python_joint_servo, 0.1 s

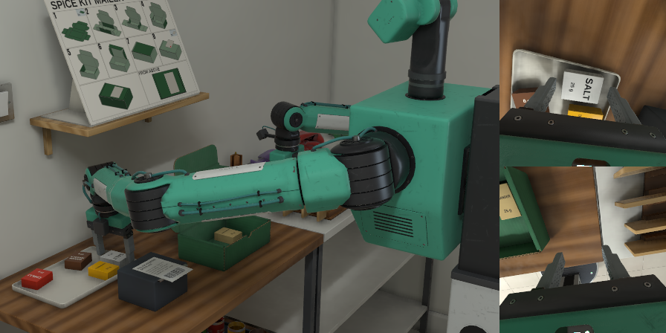R joints 63 49 -65 117 76 -101 63, 505 -225 941, 0 -1 -100, 0 -100 1, 60. L joints 77 27 -89 61 89 -75 -53, 746 199 853, 1 -14 -99, -100 -8 0, 82. Torso joints 646. Base. Camera -468 1474 1652, 51 -80 -31, -84 -54 1
right.servo_j([1.093, 0.855, -1.139, 2.050, 1.318, -1.768, 1.104])
right.gripper.move(0.060)
left.servo_j([1.346, 0.480, -1.546, 1.065, 1.547, -1.310, -0.925])
left.gripper.move(0.082)
torso.move(0.646)
base.move(0.000, 0.000, 0.000)

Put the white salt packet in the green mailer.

left.servo_j([1.333, 0.475, -1.545, 1.053, 1.541, -1.299, -0.932])
